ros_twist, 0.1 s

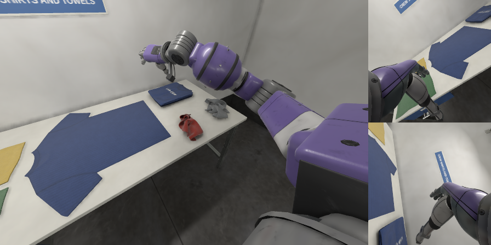R 654 -260 1198, 66 -32 -68, 69 62 37, 96, tips 15 -12 123, 21 106 124, 4 106 125, -13 107 122. L 324 392 1142, 0 0 -100, -100 0 0, 96, tips 15 12 123, 21 -106 124, 4 -106 125, -13 -107 122. Base. Head -34 43. Camera 122 -47 1388, 60 -41 -68, -56 -83 0

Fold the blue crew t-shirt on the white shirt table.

right_twist: {linear: {x: -0.067, y: 0.006, z: -0.099}, angular: {x: 0.92, y: 0.91, z: -0.77}}
right_gripper: {position: 0.096}
right_thumb: {thumb_x: 0.000, thumb_y: 0.000, thumb_z: 0.000}
right_index: {index_x: 0.000, index_y: 0.000, index_z: 0.000}
right_middle: {middle_x: 0.000, middle_y: 0.000, middle_z: 0.000}
right_ring: {ring_x: 0.000, ring_y: 0.000, ring_z: 0.000}
left_twist: {linear: {x: 0.000, y: 0.000, z: 0.000}, angular: {x: 0.00, y: 0.00, z: 0.00}}
left_gripper: {position: 0.096}
left_thumb: {thumb_x: 0.000, thumb_y: 0.000, thumb_z: 0.000}
left_index: {index_x: 0.000, index_y: 0.000, index_z: 0.000}
left_middle: {middle_x: 0.000, middle_y: 0.000, middle_z: 0.000}
left_ring: {ring_x: 0.000, ring_y: 0.000, ring_z: 0.000}
cmd_vel: {linear: {x: 0.000, y: 0.000}, angular: {z: 0.00}}
head: {pan: 0.00, tilt: 0.00}
